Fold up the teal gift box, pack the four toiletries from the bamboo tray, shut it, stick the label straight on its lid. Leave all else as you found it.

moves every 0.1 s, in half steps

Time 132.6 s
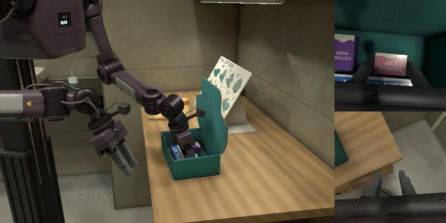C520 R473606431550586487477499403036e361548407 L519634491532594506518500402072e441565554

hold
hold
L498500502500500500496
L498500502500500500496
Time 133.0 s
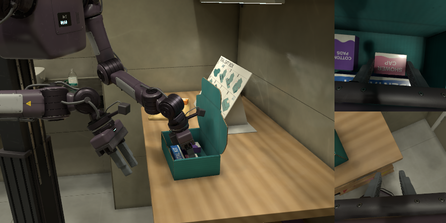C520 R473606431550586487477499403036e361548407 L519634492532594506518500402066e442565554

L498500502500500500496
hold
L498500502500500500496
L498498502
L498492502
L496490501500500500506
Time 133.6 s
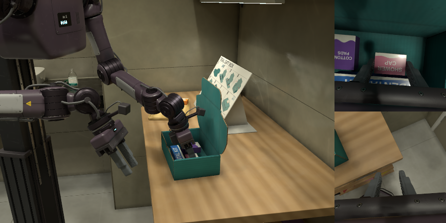C520 R473606431550586487477499403036e361548407 L519633492532594506518500402065e442565554

L487494498
L481498497
L479500498
L484500499
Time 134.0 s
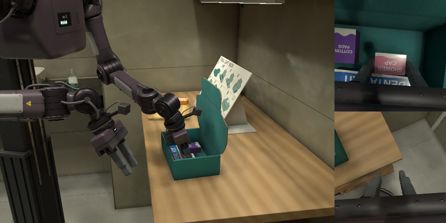C520 R473606431550586487477499403036e361548407 L515633491532594506518500402065e441565555

L492504501
L498504502500500500510
L500502502500500500507
hold
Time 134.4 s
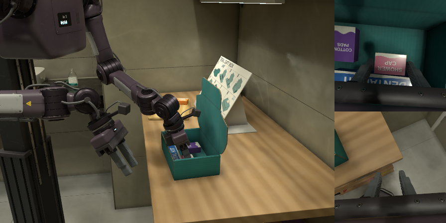C520 R473606431550586487477499403036e361548407 L515634491532594506518500402074e440566555

hold
hold
hold
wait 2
L498454502
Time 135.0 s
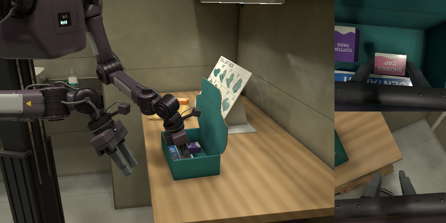C520 R473606431550586487477499403036e361548407 L515633491532595507518501402072e440566555

L497410505
L498406523498498498500
L498426545498496498504
L498458576498496498500
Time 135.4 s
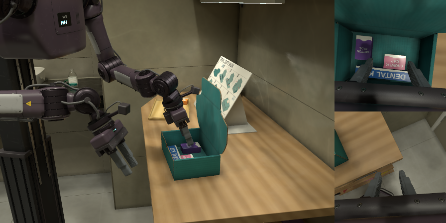C520 R473606431550586487477499403036e361548407 L515614497533594505520498402072e441565562

L498488598500496498500
L500504608499496496500
L500508608499494496508
L499508606499494496500
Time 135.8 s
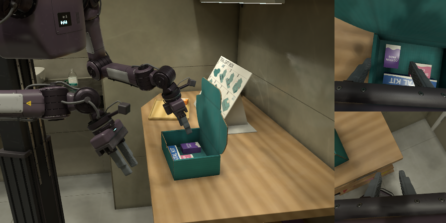C520 R473606431550586487477499403036e361548407 L515615520535594505524497403080e427565573

L501506606499492496500
L501504606499488496500e438494505
L501502606499486496504e445494498
L502498608499484496500
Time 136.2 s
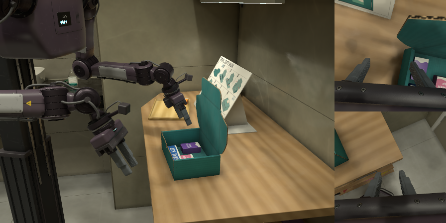C520 R473606431550586487477499403036e362548407 L515616543537593508532495405084e413564573

L500496608500482498500
L502494608502478498500
L502496608502476498500
L504496607502474498500
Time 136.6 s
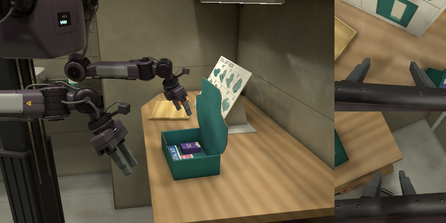C520 R473606431550586487477499403036e362548407 L516616567536592514547495412084e406564567

L502496608502472498500
L502498609502468498500
L502500609500468500500
L502502608500468500500
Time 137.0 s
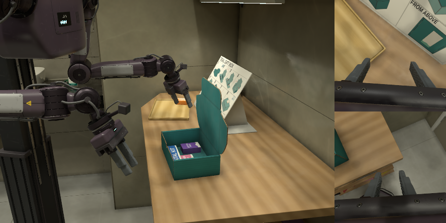C520 R473606431550586487477499403036e362548407 L517616591533592522566494425084e409566563

L502504608500468500500
L502504608500468502500
L502502608500468502500
L502500608500472502500
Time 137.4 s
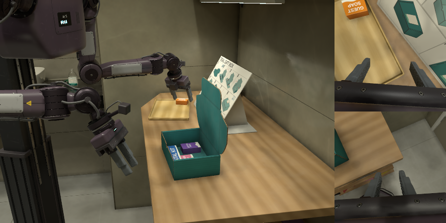C520 R473606431550586487477499403036e362548407 L517617614525592529582495443084e418566565

L501496606501474504500
L501492606499476504500
L501490606499478504500
L499490604499480504500
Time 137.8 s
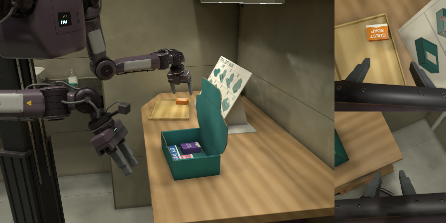C520 R473606431550586487477499403036e362548407 L518616638517594531591498459084e430565572

L499492604499480504500
L500506598499478504500
L499518584496476503500
L497514549498484502500
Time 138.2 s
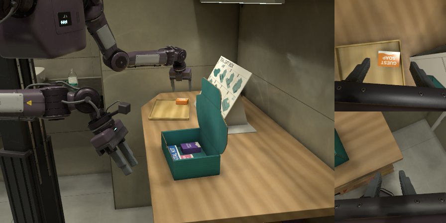C520 R473606431550586487477499403036e361548407 L518618658509595531597500474084e443558583

L499502514
hold
hold
hold
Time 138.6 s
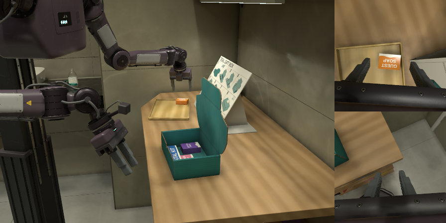C520 R473606431550586487477499403036e361548407 L518618658508595532597500475084e444557584

hold
L498500498
L497500496
hold
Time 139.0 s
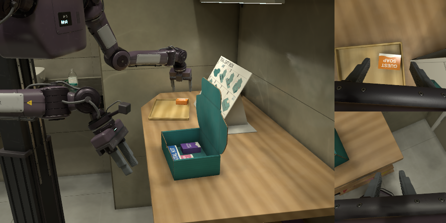C520 R473606431550586487477498403036e362548407 L518619658508595531597500475084e444557584

hold
hold
hold
L500536498
L502570500
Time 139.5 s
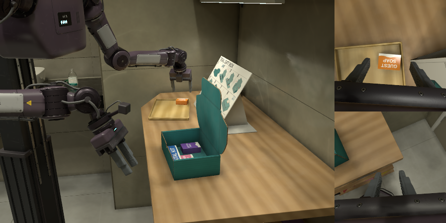C520 R473606431550586487477499403036e361548407 L518622658508595532597500475084e445557584

L500564498
L500536498
L498520498
L496510499
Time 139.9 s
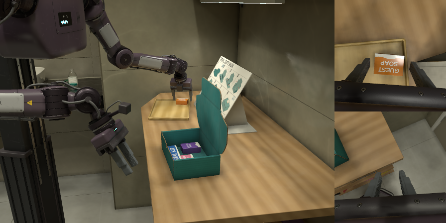C520 R473606431550586487477499403036e361548407 L519633658508595532597500475084e447556584

hold
L498500498
L500498498500500498496
hold
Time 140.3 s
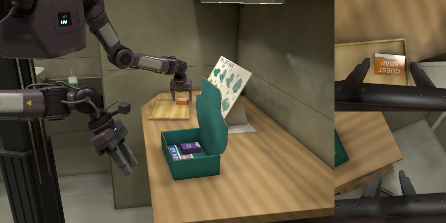C520 R473606431550586487477499403036e362548407 L518633658508595531597500475084e448556584

L498498498
hold
L498498498500500500496
hold
